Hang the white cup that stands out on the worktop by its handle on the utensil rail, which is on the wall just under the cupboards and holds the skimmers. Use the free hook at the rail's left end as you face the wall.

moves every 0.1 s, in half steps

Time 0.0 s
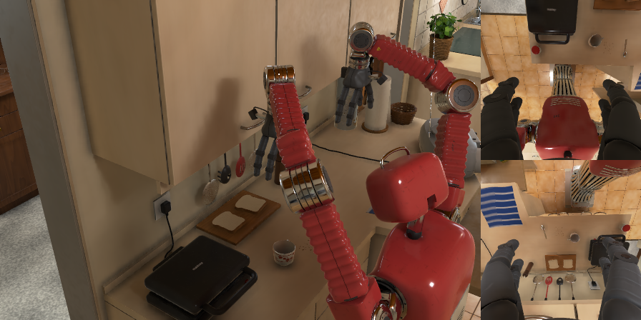C530 R583679635500600500440500420126t518426647i518574647m482574647r482426647e652661616 L520685571500600500560500580126t518574647i518426647m482426647r482574647e531657496

R502498500 L502498500
R506514500496498504500t500504500i500496500m500496500r500504500
R514540501493494511500t500505500i500495500m500495500r500505500
R524572504487488519500
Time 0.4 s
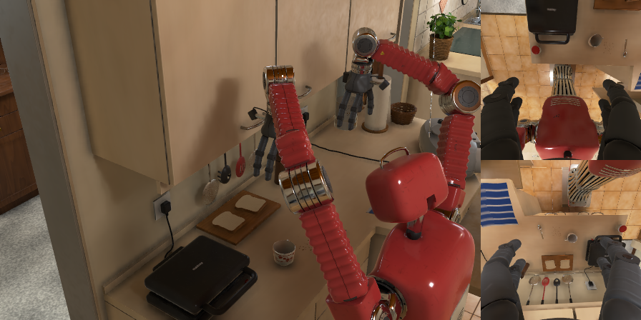C530 R584686635495600496443494418122t518430647i518569647m482569647r482431647e657663619 L520685571500600500560500580126t518574647i518426647m482426647r482574647e530657496

R533602506480480528500t500504500i500496500m500496500r500504500
R535618505476476534500t500503500i500496500m500496500r500504500e605610568
R533622506479474538500t500503500e604616548
R524612502483472537500t500503501i500494501m500494501r500506501e591612533
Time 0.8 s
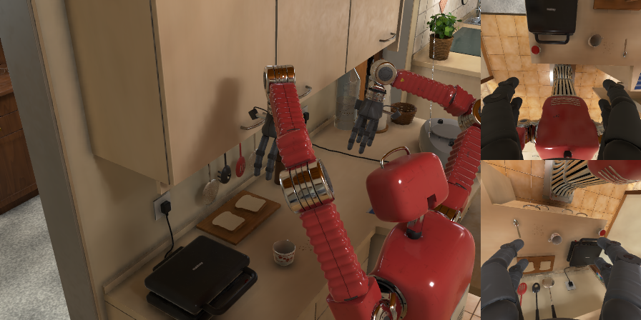C530 R591711636472593478464468412114t518434647i518565647m482565647r482435647e679685631 L520685571500600500560500580126t518574647i518426647m482426647r482574647e530657496

R516588499486474533500t500511502i500483503m500483503r500517503e564600525 L500496496
R510576499490476529500t500499500i500501500m500501500r500499500e548598524
R506568502492478527500t500497499e534602526
R500560500496480524500i500509498m500509498r500491498e520600527
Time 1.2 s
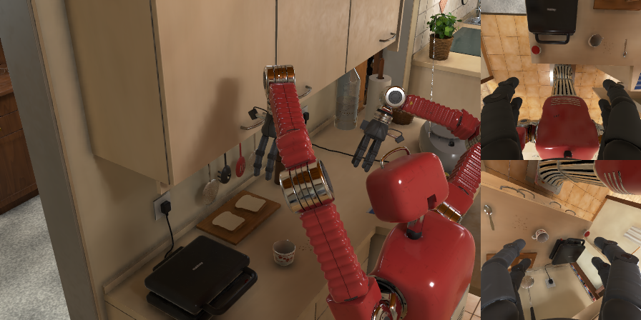C530 R592728636456583465489456411111t518435647i518563648m482563648r482437648e690708637 L520685571500600500560500580126t518574647i518426647m482426647r482574647e530657496

R494554498500480522500e515576515
R492546497502480520500e518530495
R492546497502482522500e526502478
R480560496506476526500e513504489
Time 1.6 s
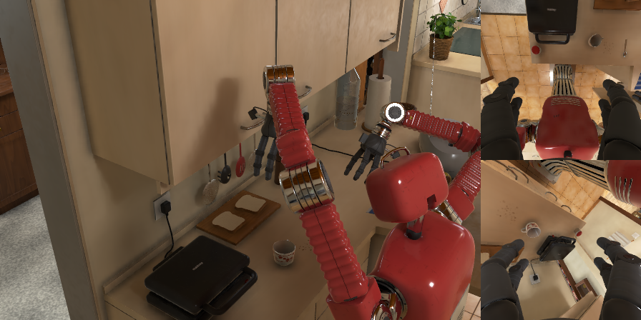C530 R590738635449576459507456410114t518435647i518565647m482565647r482435647e695717637 L520685571500600500560500580126t518574647i518426647m482426647r482574647e531657496

R457584493514464531500
R433596491523458532500
R415594488530458526500
R411586487535462517500
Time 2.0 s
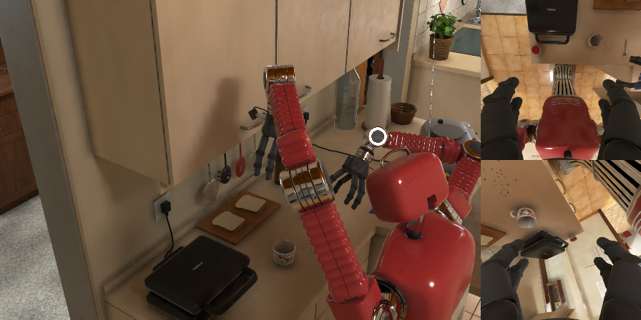C530 R574760633447572455545479413114t518434647i518565647m482565647r482435647e687730645 L520685571500600500560500580126t518574647i518426647m482426647r482574647e530657496

R411578487539464509500e392612560
R411574489540464501500e374598552
R411572493542466495500
R409576495543464489500
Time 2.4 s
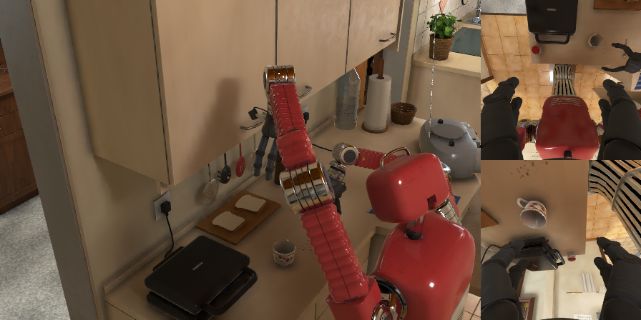C530 R554777631459584465568503427114t518434647i518565647m482565647r482435647e660752656 L520685571500600500560500580126t518574647i518426647m482426647r482574647e531657496

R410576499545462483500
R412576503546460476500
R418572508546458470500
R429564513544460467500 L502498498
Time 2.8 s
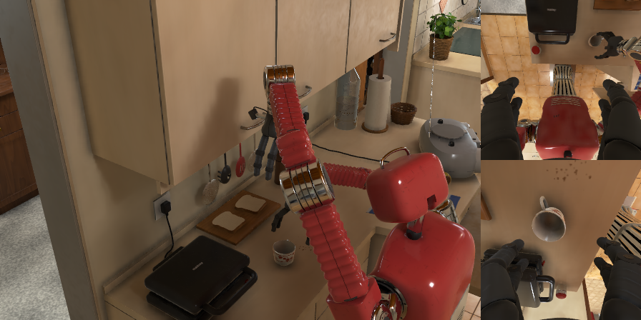C530 R536795633485598486589507454114t518434647i518565647m482565647r482435647e626760657 L520685571500600500560500580126t518574647i518426647m482426647r482574647e531657496

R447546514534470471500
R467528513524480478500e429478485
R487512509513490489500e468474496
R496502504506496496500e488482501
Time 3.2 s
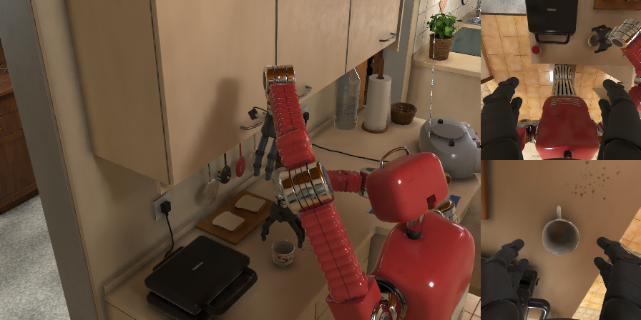C530 R530801636500600499595500468114t518434647i518565647m482565647r482435647e609757654 L520685571500600500560500580126t518574647i518426647m482426647r482574647e531656496

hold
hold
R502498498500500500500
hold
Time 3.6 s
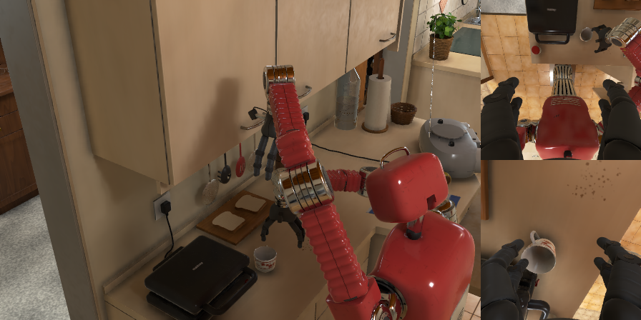C530 R530801636500600500595500468114t518434647i518565647m482565647r482435647e608756654 L520685571500600500560500580126t518574647i518426647m482426647r482574647e531657496

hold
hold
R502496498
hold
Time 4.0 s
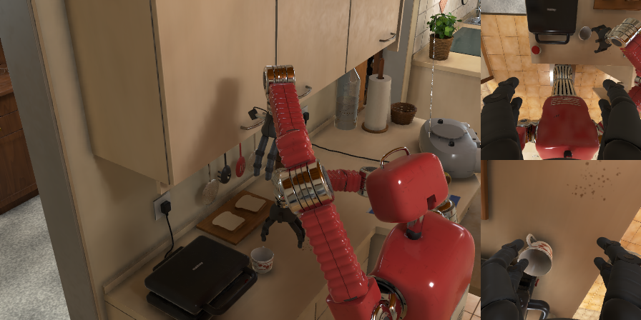C530 R530801636500600500595500468114t518434647i518565647m482565647r482435647e608756654 L520685571500600500560500580126t518574647i518426647m482426647r482574647e531657496

hold
R485494493500502500500
R463494485
R440494474500504500500
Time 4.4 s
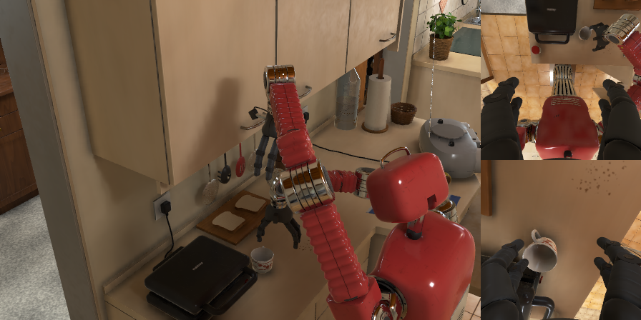C530 R524800634500600500594500467114t518434647i518565647m482565647r482435647e604756653 L520685571500600500560500580126t518574647i518426647m482426647r482574647e531657496

R427492469502506500500
R436492475502506500500
R454494481500504502500
R475496488500502502500
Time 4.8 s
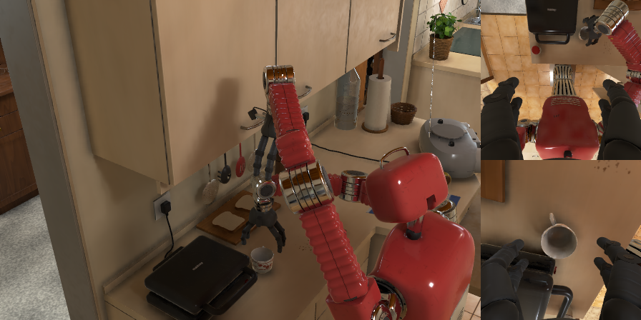C530 R511799629500600500593500463114t518434647i518565647m482565647r482435647e591754646 L520685571500600500560500580126t518574647i518426647m482426647r482574647e531657496

R490496495
hold
hold
hold
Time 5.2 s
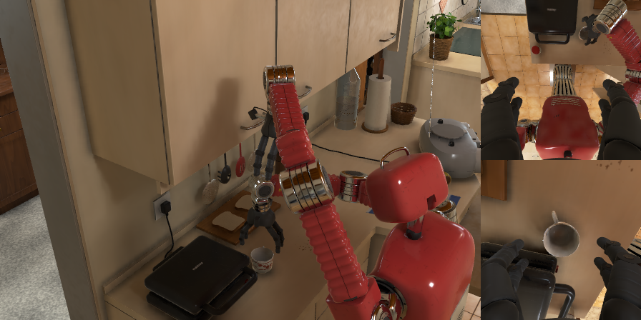C530 R511799628500600500593500463114t518434647i518565647m482565647r482435647e589754645 L520685571500600500560500580126t518574647i518426647m482426647r482574647e531657496

R502514498500502500500t500503500
R500532498500504500500t500506500i500496500m500496500r500504500
R500544500
R502546500500502500500
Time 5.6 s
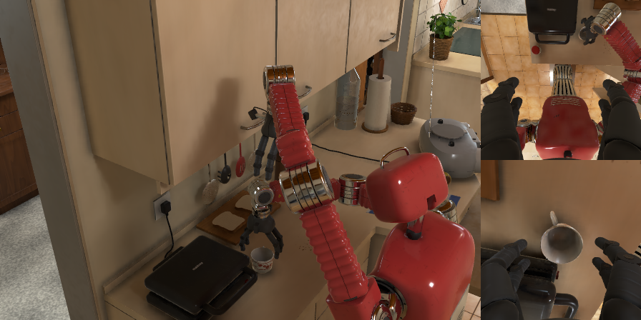C530 R510807628500600500592500462105t518440647i518561647m482561647r482439647e590757645 L520685571500600500560500580126t518574647i518426647m482426647r482574647e531657496

R502544500t500502500i500496500m500496500r500504500
R502536500
R500526498t500502500i500496500m500496500r500504500
R502518498t500502500i500496500m500496500r500504500
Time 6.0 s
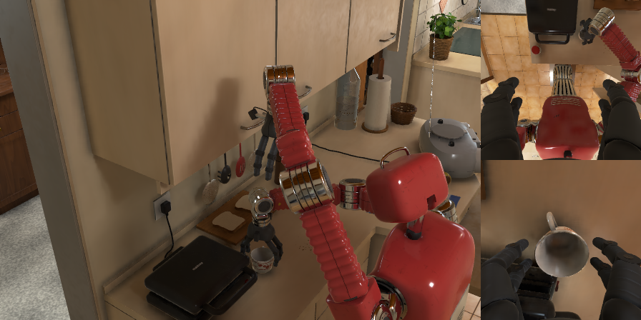C530 R510815628501600500592499461099t518442647i518558647m482558647r482442647e590761644 L520685571500600500560500580126t518574647i518426647m482426647r482574647e531657496

R502510500t500502500
R502506500t500503500i500496500m500496500r500504500
Rt500503500i500496500m500496500r500504500
R500500498t500503500i500496500m500496500r500504500
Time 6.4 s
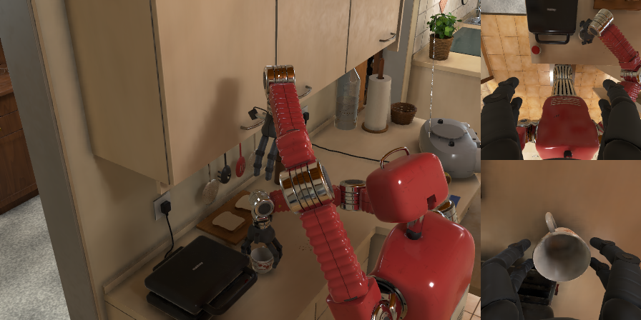C530 R511817629500600500592500461092t518445647i518554647m482554647r482446647e591762644 L520685571500600500560500580126t518574647i518426647m482426647r482574647e531657496

Rt500503500i500496500m500496500r500504500
R502498500t500503500i500496500m500496500r500504500
Rt500503500i500496500m500496500r500504500
Rt500503500i500496500m500496500r500504500
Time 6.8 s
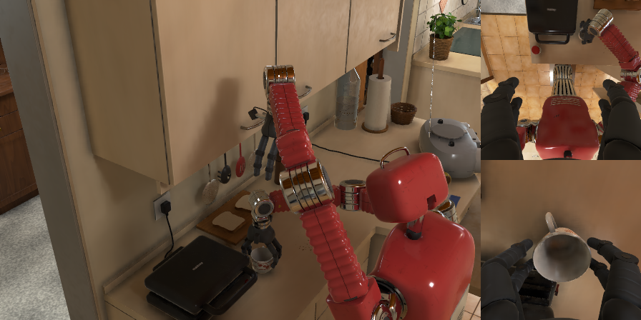C530 R510817629500600500592500461084t518449647i518549647m482549647r482451647e591762644 L520685571500600500560500580126t518574647i518426647m482426647r482574647e531657496

Rt500503500i500496500m500496500r500504500
Rt500504500i500496500m500496500r500504500
Rt500504500i500496500m500496500r500504500
R502494500t500504500i500496500m500496500r500504500
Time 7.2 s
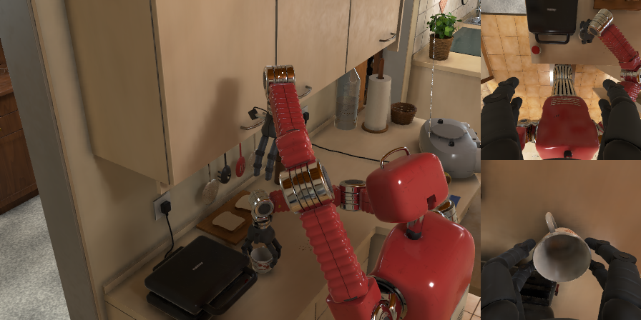C530 R510817629500600500592500461074t518454647i518544647m482544647r482456647e591762644 L520685571500600500560500580126t518574647i518426647m482426647r482574647e531657496

R502486498t500503500i500495500m500495500r500505500
R500474498t500503500i500495500m500495500r500505500
R500460498t500504500i500495500m500495500r500505500
R502446498t500505500i500501500m500495500r500500499
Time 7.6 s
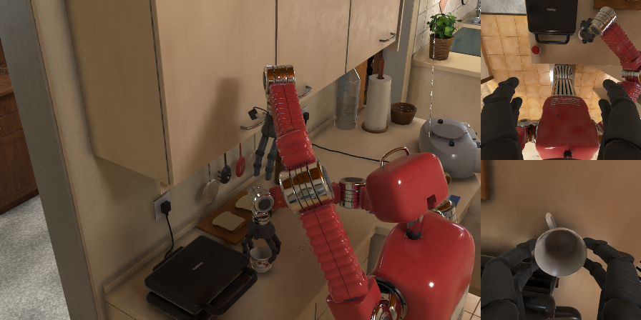C530 R510811628500600500592500461068t518457647i518541647m482540647r482459647e590760644 L520685571500600500560500580126t518574647i518426647m482426647r482574647e531657496

R502444500t500501500i500499500m500499500r500501500
R502452500t500507499i500488498m500489498r500511498
R500470498t500513498i500477496m500479496r500522497
R500488498t500519497i500471494m500473494r500528494
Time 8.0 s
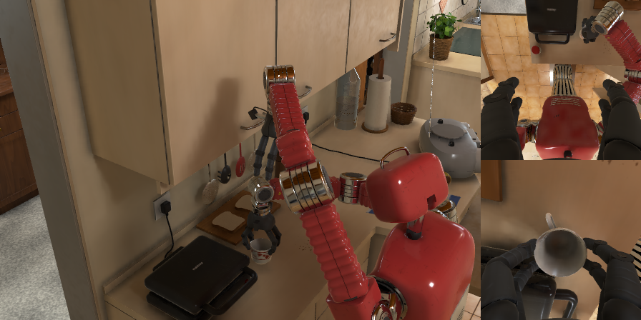C530 R510803628500600500592500461065t519458647i518540647m482538646r482460646e590756645 L520685571500600500560500580126t518574647i518426647m482426647r482574647e531657496

Ri500473494
R502496500
R500496504500500502500t500521496i500469492m500470492r500531492
R490494521503498512500t500524495i500465490m500466490r500536490
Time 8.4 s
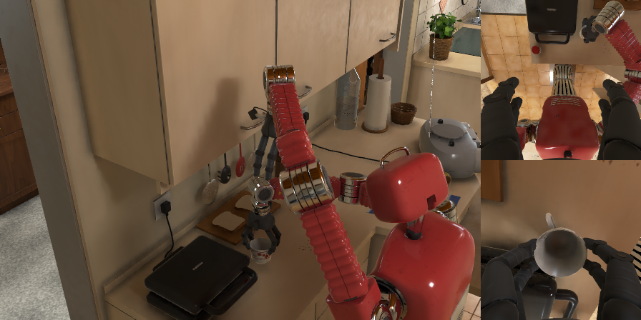C530 R510803629499600500592501461064t519459646i518539646m482538646r482461646e590756645 L520685571500600500560500580126t518574647i518426647m482426647r482574647e531657496

R475490542506494526500i500464490m500465490
R456480561509490539500r500536490
R439472575512488551500t499524495
R427460570512486557500
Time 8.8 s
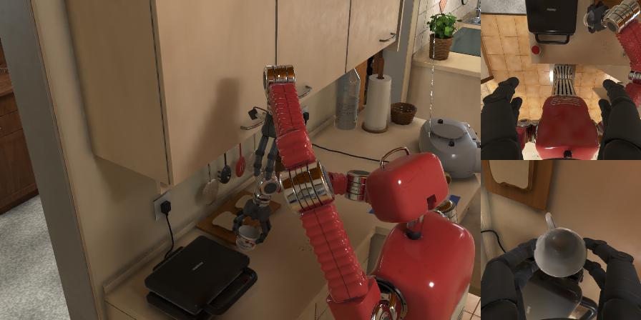C530 R498799644468594506590532469063t519460646i518539646m482537646r482461646e596756649 L520685571500600500560500580126t518574647i518426647m482426647r482574647e531657496

R424450558512486557500
R421438548512486559500
R425432538510486559500
R430424527510488559500
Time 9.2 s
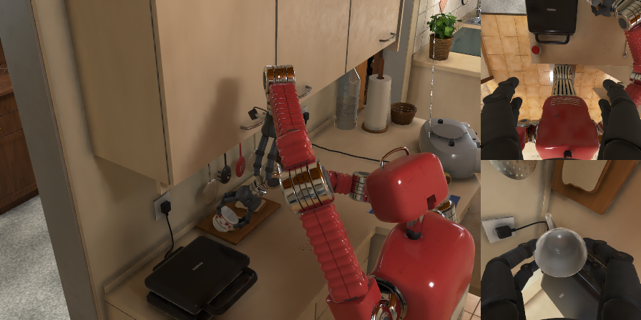C530 R480785654431572508570569482063t518460646i518539646m482538646r482461646e601758651 L520685571500600500560500580126t518574647i518426647m482426647r482574647e531657496

R432414523509488562500
R439410517509488560500
R449406512507490560500
R459402509507492562500
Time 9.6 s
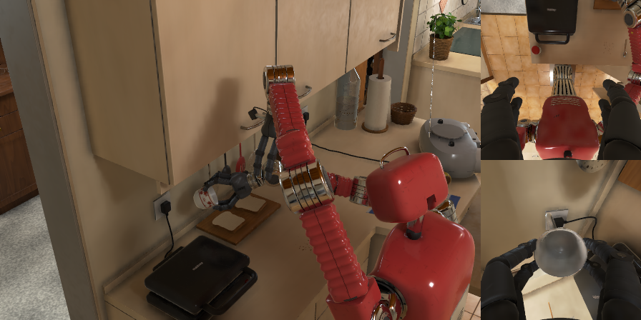C530 R467765658406535505534594492063t518460646i518539646m482538646r482461646e602762650 L520685571500600500560500580126t518574647i518426647m482426647r482574647e531657496

R471400508505494562500
R483400507505496562500
R495400508505496560500
R507404510503498560500
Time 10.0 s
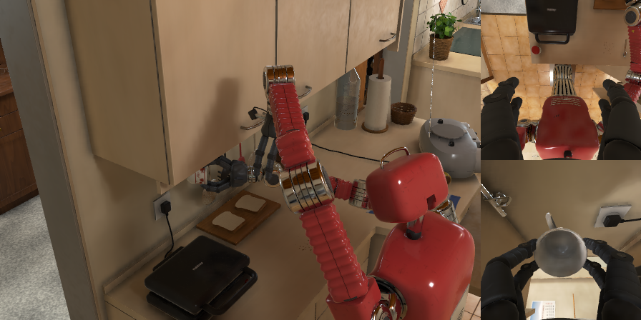C530 R463746659400496502496600496063t518460646i518539646m482538646r482461646e601765649 L520685571500600500560500580126t518574647i518426647m482426647r482574647e531657496

R519408515500500558500e509458517
R527426514500502550500e505476510
R529440506501500542500e500494502
R523458506500500528500
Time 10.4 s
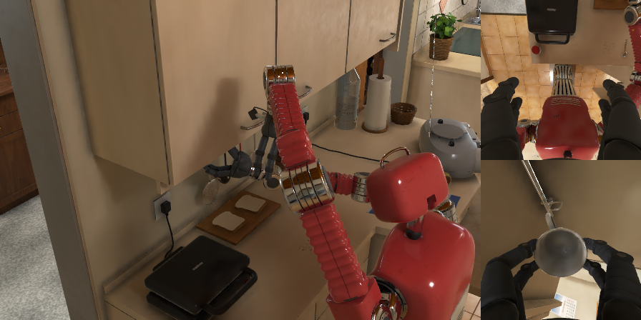C530 R468729662409459502459591497063t518460646i518539646m482538646r482461646e603759651 L520685571500600500560500580126t518574647i518426647m482426647r482574647e530657496

R514474503499500518500
R508484501
R504490498500500504500
hold
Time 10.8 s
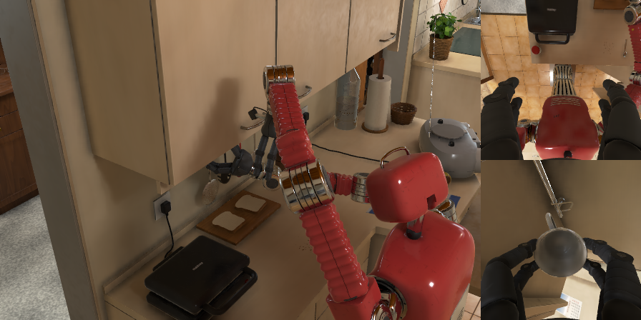C530 R470725663412452502452588497063t518460646i518539646m482538646r482461646e602760651 L520685571500600500560500580126t518574647i518426647m482426647r482574647e530657496

hold
hold
hold
R492490503500500498500
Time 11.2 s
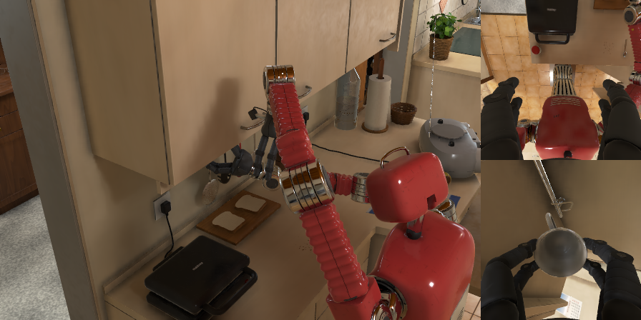C530 R469725663412452502452588497063t518460646i518539646m482538646r482461646e602760651 L520685571500600500560500580126t518574647i518426647m482426647r482574647e530657496

R478480506502500494500
R464472507501500490500
R456468507501500488500
R459474509503500486500
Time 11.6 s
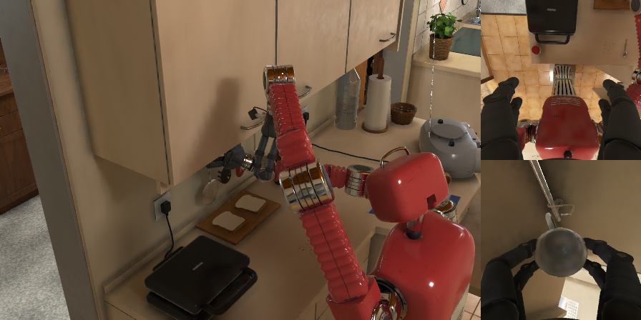C530 R462721665409458502458591497063t518460646i518539646m482538646r482461646e596751650 L520685571500600500560500580126t518574647i518426647m482426647r482574647e530657496

R467484509501502488500
R479494508501502490500
R486502503501500492500
R494504502502500494500
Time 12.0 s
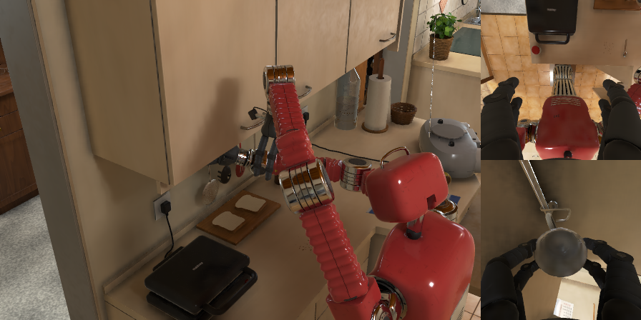C530 R456720667406465502465594499063t518460646i518539646m482538646r482461646e592744649 L520685571500600500560500580126t518574647i518426647m482426647r482574647e531657496

R500508500502500494500
R502512502503502492500
R502510502508504493500
R502510502516504493500
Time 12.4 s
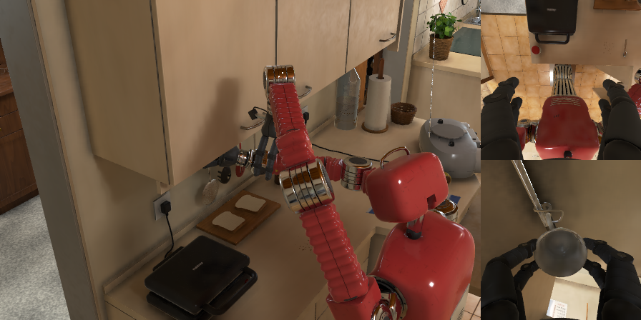C530 R456724667404471502471596503063t518460646i518539646m482538646r482461646e592743649 L520685571500600500560500580126t518574647i518426647m482426647r482574647e530657496

R500512502519504493500
R500514506527506490500
R499516508535508487500
R501512510539508487500
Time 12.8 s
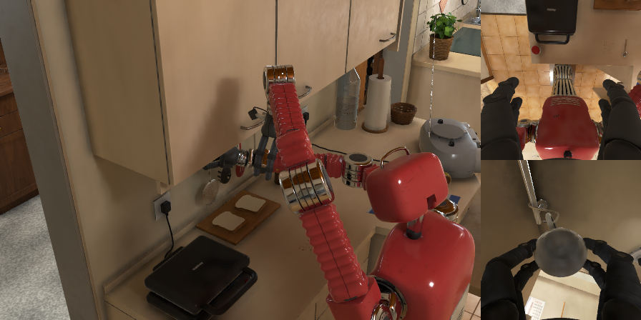C530 R455728669402479501480594526063t518460646i518539646m482538646r482461646e593740649 L520685571500600500560500580126t518574647i518426647m482426647r482574647e530657496

R501510508539506487500
R501510510539506487500
R503508512539504487500
R503508514541502487500
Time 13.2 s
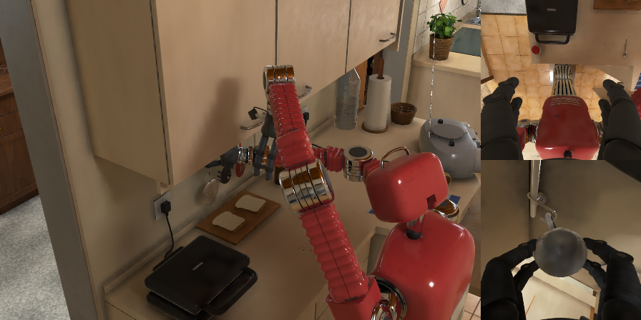C530 R455731672401489500491584554063t518460646i518539646m482538646r482461646e593734650 L520685571500600500560500580126t518574647i518426647m482426647r482574647e530657496

R503508512539502487500
R503506510531502490500
R503504508521500492500
R502500504512500497500
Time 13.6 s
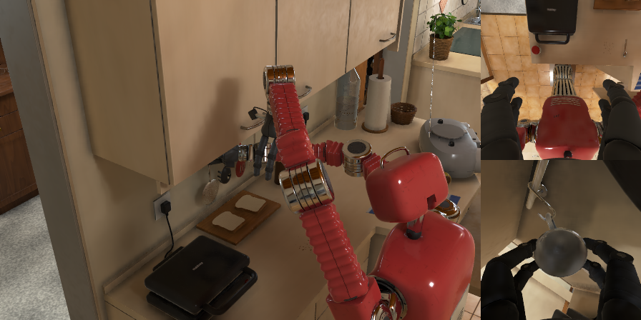C530 R455734674400496499497571570063t518460646i518539646m482538646r482461646e592728649 L520685571500600500560500580126t518574647i518426647m482426647r482574647e530657496

hold
hold
hold
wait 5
R502496498500500500500t500512498i500481497m500481497r500519497
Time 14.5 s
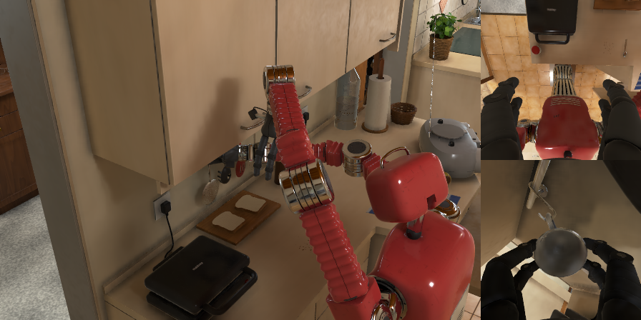C530 R455734674400496499497571571064t518459646i518539646m482538646r482461646e592728649 L520685571500600500560500580126t518574647i518426647m482426647r482574647e530657496

Rt500499500i500499500m500499500r500501500
R502498498i500501500m500501500r500499500
hold
Rt500499500i500499500
R502498498i500501500m500501500r500499500
R502500498t500496500i500504500m500504500r500495500
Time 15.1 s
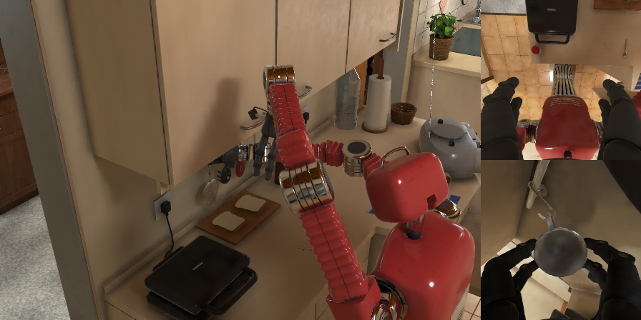C530 R455734674400496499497571571069t519457646i518542647m482540647r482459646e592728649 L520685571500600500560500580126t518574647i518426647m482426647r482574647e530657496

Rt500492500i500509500m500511500r500490500
Rt500489500i500513500m500512500r500489500
R504496498t500489500i500515499m500512500r500489500
R508498497i500512499m500508500r500492500
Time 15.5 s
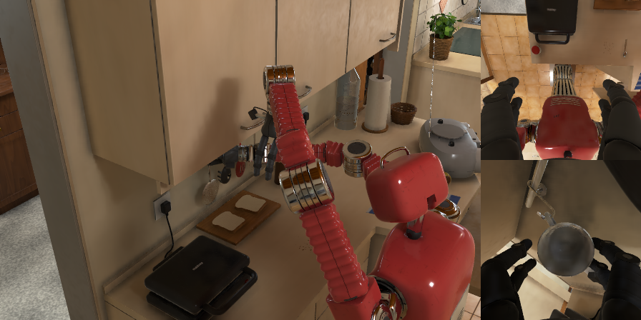C530 R455734674400496499497571571089t519448646i518553647m482550647r482449646e592729649 L520685571500600500560500580126t518574647i518426647m482426647r482574647e530657496

R514502495t500497500i500503500
R521506492
R527508490i500496501
R529506490
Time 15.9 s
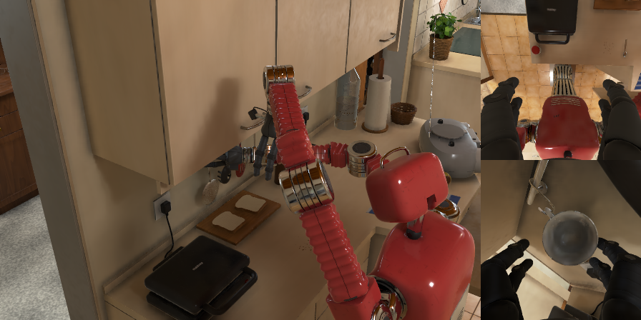C530 R459736673400496499497571571099t519443647i518559647m482556647r482443647e597731652 L520685571500600500560500580126t518574647i518426647m482426647r482574647e530657496

R531508488
R537512489i500499500
R545514491
R558518492
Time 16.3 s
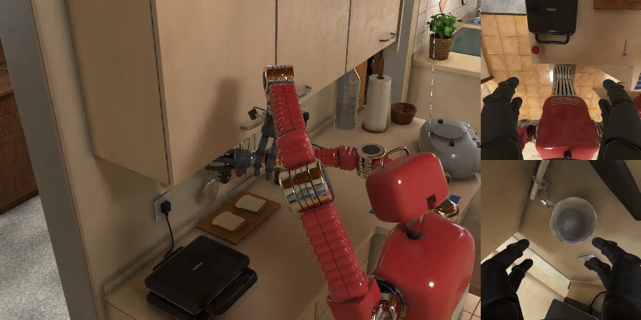C530 R467739671400497500497571571097t519443647i518557647m482556647r482443647e607736656 L520685571500600500560500580126t518574647i518426647m482426647r482574647e530657496

R570522493
R578526494
R582528494
R568522497
